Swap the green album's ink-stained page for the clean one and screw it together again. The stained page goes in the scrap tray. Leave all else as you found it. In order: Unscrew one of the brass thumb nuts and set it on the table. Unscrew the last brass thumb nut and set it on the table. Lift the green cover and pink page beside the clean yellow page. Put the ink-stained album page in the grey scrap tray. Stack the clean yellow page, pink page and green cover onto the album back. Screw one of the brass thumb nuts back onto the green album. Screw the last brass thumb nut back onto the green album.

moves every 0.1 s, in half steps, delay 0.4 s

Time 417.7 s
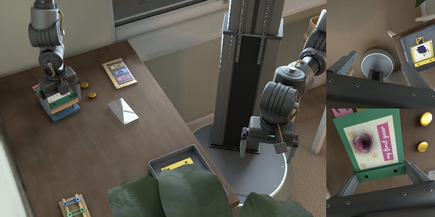C546 R415783526500600500580500560100e419656552 L567752447500600500402500518110e611710509

R500510500
R500510500
R500510500
R500510500
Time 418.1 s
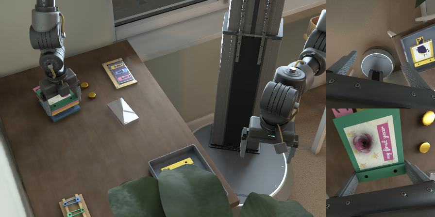C546 R415785526500600500580500560100e419658551 L567752447500600500402500518110e611710509

R500510500
R501510502
R501508502
hold
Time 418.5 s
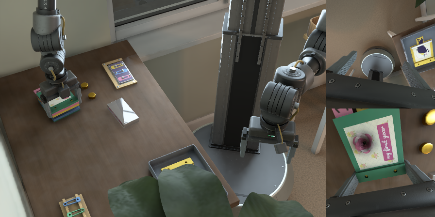C546 R415787526500600500580500560100e420660551 L567752447500600500402500518110e611710509

hold
hold
R500498500500502500510
hold
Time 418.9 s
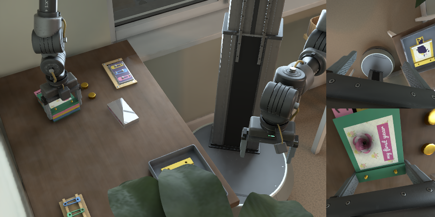C546 R415789526500600500580500560100e421661550 L567752447500600500402500518110e611710509

hold
hold
R502494499
R502486499
R504470502500498500500
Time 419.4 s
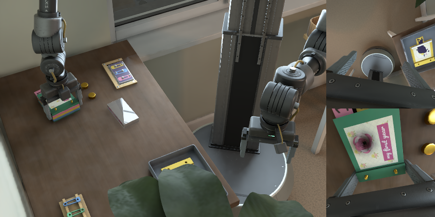C546 R415789527500600500581500559110e421661550 L567752447500600500402500518110e611710509

R507452507500496500500
R518442521501492502500
R541450542500482500500
R563468564500474500460
